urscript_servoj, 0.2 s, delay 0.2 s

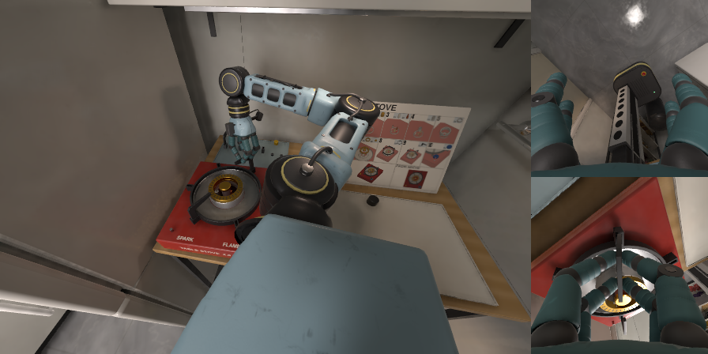R joints 98 116 -89 113 102 -105 -155, 252 -491 1001, -11 21 -97, -89 41 19, 0, tips 19 -8 130, 19 8 131, -19 9 130, -19 -8 131. L joints 77 142 -46 133 -61 109 -34, 155 459 1133, -5 7 -100, 83 -55 -8, 112, tips 19 66 131, 19 -66 131, -19 -66 131, -19 66 131. Torso joints 696. Base. Head -75 48. Camera 71 -77 1395, 18 -65 -74, -97 -26 0
servoj([1.7045, 2.0201, -1.5595, 1.9730, 1.7851, -1.8350, -2.7044]) # right
rq_move(255) # right
set_thumb([0.019, -0.008, 0.130]) # right
set_index([0.019, 0.008, 0.131]) # right
set_middle([-0.019, 0.009, 0.130]) # right
set_ring([-0.019, -0.008, 0.131]) # right
servoj([1.3361, 2.4711, -0.8112, 2.3207, -1.0707, 1.9089, -0.5994]) # left
rq_move(0) # left
set_thumb([0.019, 0.066, 0.131]) # left
set_index([0.019, -0.066, 0.131]) # left
set_middle([-0.019, -0.066, 0.131]) # left
set_ring([-0.019, 0.066, 0.131]) # left
set_torso([0.696])
set_base([0.000, 0.000, 0.0000])
set_head([-1.3066, 0.8334])

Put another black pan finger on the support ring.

servoj([1.7136, 2.1826, -1.5399, 2.2232, 1.6513, -1.7131, -2.6562]) # right
set_thumb([0.019, 0.004, 0.124]) # right
set_index([0.019, -0.015, 0.117]) # right
set_middle([-0.019, -0.012, 0.119]) # right
set_ring([-0.019, 0.015, 0.118]) # right
set_base([0.000, 0.000, 0.0002])
set_head([-1.3045, 0.8331])
